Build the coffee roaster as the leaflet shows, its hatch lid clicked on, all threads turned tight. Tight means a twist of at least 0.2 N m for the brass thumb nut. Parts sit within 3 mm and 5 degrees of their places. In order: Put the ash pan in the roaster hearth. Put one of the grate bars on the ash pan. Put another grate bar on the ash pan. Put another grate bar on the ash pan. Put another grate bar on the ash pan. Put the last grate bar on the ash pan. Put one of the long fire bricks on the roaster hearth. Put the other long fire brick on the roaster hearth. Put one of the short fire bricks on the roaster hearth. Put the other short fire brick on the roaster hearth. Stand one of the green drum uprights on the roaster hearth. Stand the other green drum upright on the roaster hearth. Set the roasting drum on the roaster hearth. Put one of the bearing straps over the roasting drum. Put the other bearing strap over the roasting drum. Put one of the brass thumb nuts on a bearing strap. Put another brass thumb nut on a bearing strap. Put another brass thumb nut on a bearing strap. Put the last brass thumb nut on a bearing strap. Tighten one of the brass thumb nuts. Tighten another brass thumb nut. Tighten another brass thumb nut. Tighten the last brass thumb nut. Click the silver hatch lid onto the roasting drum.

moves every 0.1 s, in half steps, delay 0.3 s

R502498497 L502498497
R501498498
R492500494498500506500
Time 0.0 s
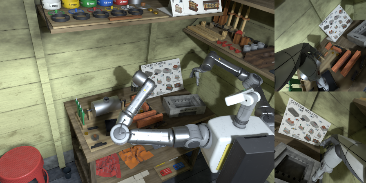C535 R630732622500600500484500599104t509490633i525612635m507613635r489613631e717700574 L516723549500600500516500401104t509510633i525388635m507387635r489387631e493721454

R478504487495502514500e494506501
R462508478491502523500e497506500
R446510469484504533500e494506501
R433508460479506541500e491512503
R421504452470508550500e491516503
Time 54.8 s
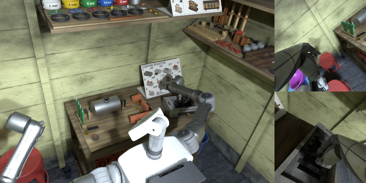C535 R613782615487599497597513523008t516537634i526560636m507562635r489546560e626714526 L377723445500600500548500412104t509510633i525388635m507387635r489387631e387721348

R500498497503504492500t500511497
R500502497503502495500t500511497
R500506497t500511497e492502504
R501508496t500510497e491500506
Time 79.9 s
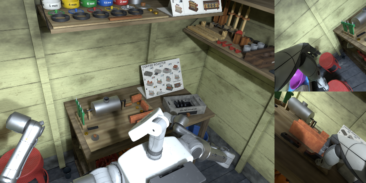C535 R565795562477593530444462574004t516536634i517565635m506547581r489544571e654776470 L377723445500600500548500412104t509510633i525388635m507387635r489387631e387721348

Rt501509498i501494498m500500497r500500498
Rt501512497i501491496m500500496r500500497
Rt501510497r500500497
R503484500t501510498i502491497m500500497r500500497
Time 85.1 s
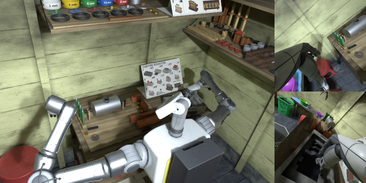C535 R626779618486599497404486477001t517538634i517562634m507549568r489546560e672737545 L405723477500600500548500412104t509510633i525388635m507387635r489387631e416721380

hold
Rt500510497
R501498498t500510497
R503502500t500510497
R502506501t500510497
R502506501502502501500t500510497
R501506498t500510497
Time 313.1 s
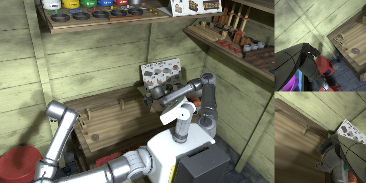C535 R534764568501600500466500594036t514524634i526577635m507577635r489543571e630696560 L409724468500600500549500413104t509510633i525388635m507387635r489387631e420721371

R390522455499470502500e405522500
R391522453499470502500e403526493
R392520452500470503500e406526488
R391520451500470503500e403526481
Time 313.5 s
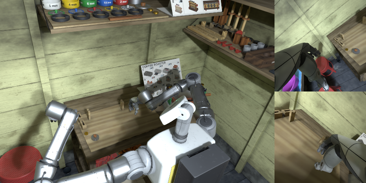C535 R505770558501600500444500583036t514524634i526577635m507577635r489543571e601701563 L409724468500600500549500413104t509510633i525388635m507387635r489387631e420721371

R391520451500470503500e407524476
R392520452500470503500
R391522453500470503500
R390520455500470503500e408526458
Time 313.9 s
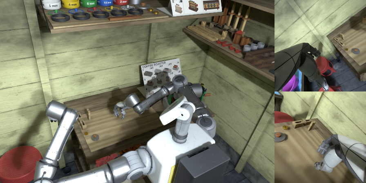C535 R481775547501600500427501568036t514524634i526577635m507577635r489543571e580706559 L409723468500600500549500413104t509510633i525388635m507387635r489387631e420721371

R389520457500470503500e408524450
R389520459500470503500e410526444
R393522464500472503500e410530437
R403524471500476503500e420530432
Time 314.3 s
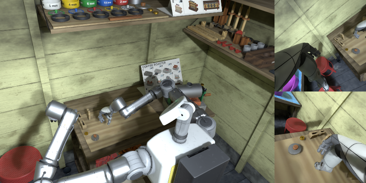C535 R459779538501600500415501552036t514524634i526577635m507577635r489543571e564710552 L409723468500600500549500413104t509510633i525388635m507387635r489387631e420721371

R428526481501482506500e443534446
R455524491501488506500e461528461
R481512499e479518478
hold
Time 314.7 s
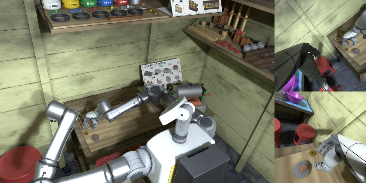C535 R435785529502600500406502533036t514524634i526577635m507577635r489543571e545715539 L409724467500600500549500413104t509510633i525388635m507387635r489387631e420721371

hold
hold
hold
hold
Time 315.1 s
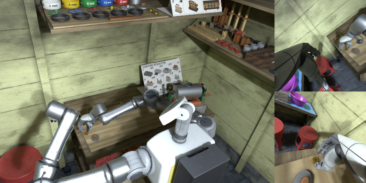C535 R429789528500600500404500528036t514524634i526577635m507577635r489543571e540718534 L409724468500600500549500413104t509510633i525388635m507387635r489387631e420721371

R504498501
R506498502
hold
hold
hold
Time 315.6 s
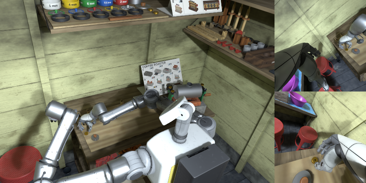C535 R429789528500600500404500528036t514524634i526577635m507577635r489543571e541718534 L409724467500600500549500413104t509510633i525388635m507387635r489387631e420721371

R503510500t500498500i500502500m500502500
R503524502
R504530501
R503530500
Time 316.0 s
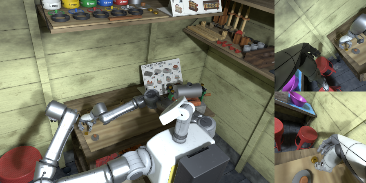C535 R429790528500600500404500528037t514524634i526577635m507577635r489543571e541719534 L409723467500600500549500413104t509510633i525388635m507387635r489387631e420721371

R503524500500500500500
R504514498
R504506498
hold
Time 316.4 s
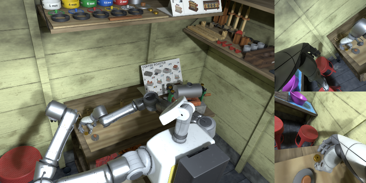C535 R429796529500600500404500528040t514523634i526578635m507579635r489543571e540724533 L409724468500600500549500413104t509510633i525388635m507387635r489387631e420721371

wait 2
Rt500503500i500496500m500497500
Rt501505500i500495500m500495500
Ri500495500
Rt501504500i500495500m500495500
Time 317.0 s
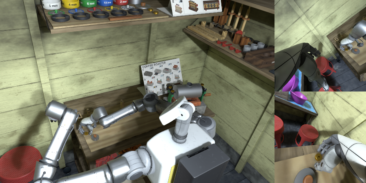C535 R429797529500600500404500528039t514523634i526578635m507578635r489543571e540725533 L409724468500600500549500413104t509510633i525388635m507387635r489387631e420721371

Rt500503500i500495500m500495500
Ri500495500m500495500
Rt500503500i500495500m500495500
Rt500503500i500495500m500495500
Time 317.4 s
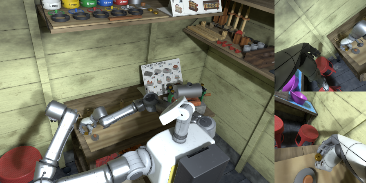C535 R429797529500600500404500528027t515528634i526571635m507572635r489543571e540725533 L409724468500600500549500413104t509510633i525388635m507387635r489387631e420721371

Rt501503500i500494500m500495500
Rt500499500i499500500m500495500
Rt500501500i499498500m500499500
Rt501507499i499497499m500499499r500501499
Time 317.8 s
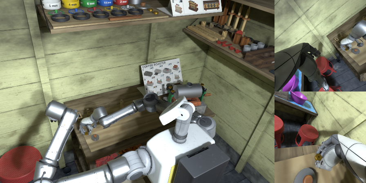C535 R429797529500600500404500528021t515529634i526566636m507566635r489543571e540725533 L409723468500600500549500413104t509510633i525388635m507387635r489387631e420721371

Rt501512497i499494498m500498498r500500497
Rt501510498
R504482501t501510498i499494498m500496499r500500497
R509456504t501509498i499493498r500500497
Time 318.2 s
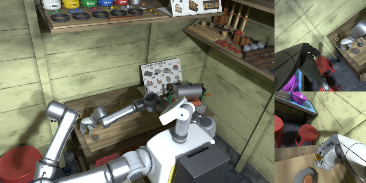C535 R429797529500600500404500528019t515530634i526566636m507565635r489544570e540724533 L409724468500600500549500413104t509510633i525388635m507387635r489387631e420721371

R529432515t501509498r500500497e521448527
R555420533500502500500t501510498r500501497
R575422550500504500500t501511497i499493498m499496498r500501497
R585430560498504499500t501512497i499492498m499495498r500501497
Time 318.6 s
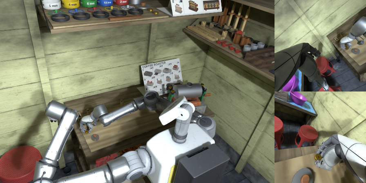C535 R432789530500600500404500528019t515531634i526566636m507565635r489543566e543718537 L409724467500600500549500413104t509510633i525388635m507387635r489387631e420721371

R592440564498504499500t501512497r500501497
R595444564498504499500t501512497e588454549
R596448565500504497500t501512497r500501498e586454541
R596448565500504497500t501512497r500501498e588460535
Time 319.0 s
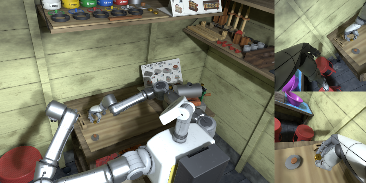C535 R449774542499600500405499531018t515531634i526566636m507564635r489545563e561708550 L409723468500600500549500413104t509510633i525388635m507387635r489387631e420721371

R595448566498506499500t501512497r500501499e590462529
R595450566498506499500t501512497e590460521
R596450565501504498500t501512497r500501500
R596448565501504498500t501512497
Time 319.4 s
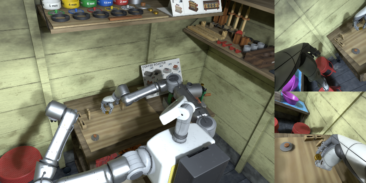C535 R469763556500600500406500534018t515531634i526566636m506564635r489546560e581698558 L409724468500600500549500413104t509510633i525388635m507387635r489387631e420721371

R598448566498504499500t501512497
R597448568498504499500t501512497e586466499
R595448566500506500500t501512497m500496498
R595448564501506498500t501512497
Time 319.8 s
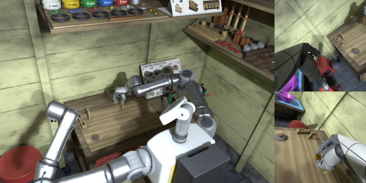C535 R486754569500600500407499537018t515531634i526566636m506564635r489547560e597693561 L409723468500600500549500413104t509510633i525388635m507387635r489387631e420721371

R596450565500504497500t501512497
R595448566498504499500t501512497
R593450565500506500500t501512497e563478483
R595450564t501512497
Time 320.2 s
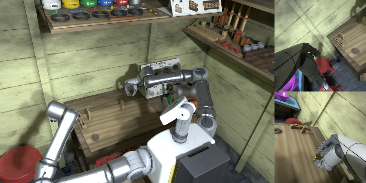C535 R509742585500600500409500541018t515531634i526566636m507564635r489547560e621686559 L409723468500600500549500413104t509510633i525388635m507387635r489387631e420721371

R595448564501504498500t501512497
R595450564498506499500t501512497i498491497
R592454564498506499500t501512497
R585458560500504500500t501512497e531494487
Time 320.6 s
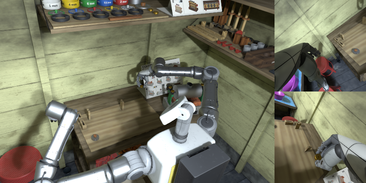C535 R530731599500600500410499544018t515531634i526566636m507564635r489547560e635682555 L409723467500600500549500413104t509510633i525388635m507387635r489387631e420721371

R573470549501504498500t501512497e522494489
R554488535t501512497e513502495
R534502521t501512497e507508500
R516502509t501512497e502504501
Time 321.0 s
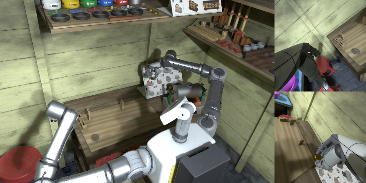C535 R548723612500600500412500547018t515531634i526565636m507564635r489547560e644681552 L409723468500600500549500413104t509510633i525388635m507387635r489387631e420721371

Rt501512497
Rt501512497
Rt501512497
Rt501512497m500497499
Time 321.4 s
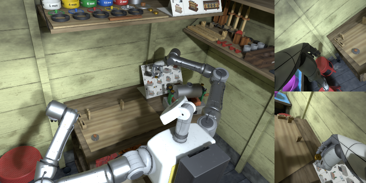C535 R552723615500600500412500547018t515531634i526565636m507564635r489547560e645682552 L409723468500600500549500413104t509510633i525388635m507387635r489387631e420721371

Rt501512497
R500500497t501512497
Rt501512497
Rt501512497
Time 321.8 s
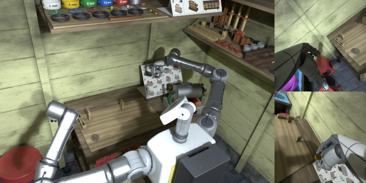C535 R552723615500600500412500547018t515531634i526565636m507564635r489547560e645682552 L409723468500600500549500413104t509510633i525388635m507387635r489387631e420721371

Rt501512497
Rt501512497
Rt501512497 B500499499
Rt500512497 B500495491
Rt500512497 B501487476
Rt500512497 B501479460
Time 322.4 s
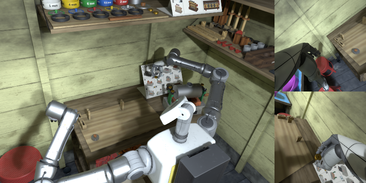C535 R552723615500600500412500547018t515531634i526565636m507564635r489547560e645682552 L409723468500600500549500413104t509510633i525388635m507387635r489387631e420721371

Rt500512497 B501471448
Rt500512497 B500466438
Rt500512497 B500464433
Rt500512497 B500464433
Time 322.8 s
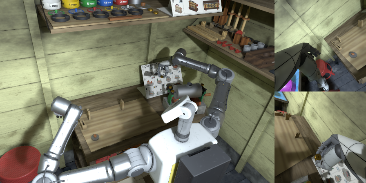C535 R574723619501600500416501555018t515531634i526565636m507564635r489547560e667682547 L419724485501600500541500409104t509510633i525388635m507387635r489387631e423721392

Rt500512497 B500467439
R496496495t500512497 B500472448
Rt500512497 B501479460
Rt500512497 B501487476
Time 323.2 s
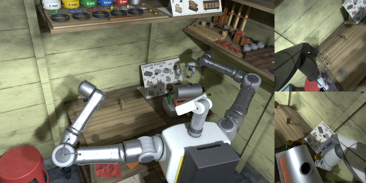C535 R622724622500600500427500569018t515531634i526565636m507564635r489547560e696682536 L446723517500600500524500403104t509510633i525388635m507387635r489387631e431721421

Rt500512497
Rt500512497
Rt500512497
Rt500512497
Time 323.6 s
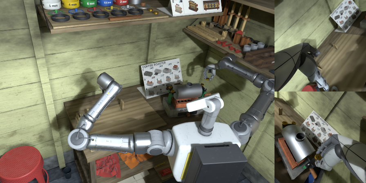C535 R656724619500600500436500577018t515531634i526565636m507564635r489547560e718682525 L469723537500600499512500401104t509510633i525388635m507387635r489387631e441721443

Rt500512497
Rt500512497
Rt500512497
Rt500512497
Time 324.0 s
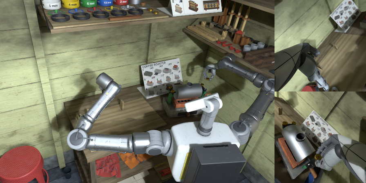C535 R654723619501600500436500577018t515531634i526565636m507564635r489547560e717682525 L467724536500600500512500401104t509510633i525388635m507387635r489387631e441721443

Rt500512497
Rt500512497
R502506497t500512497
R502528497t500512497
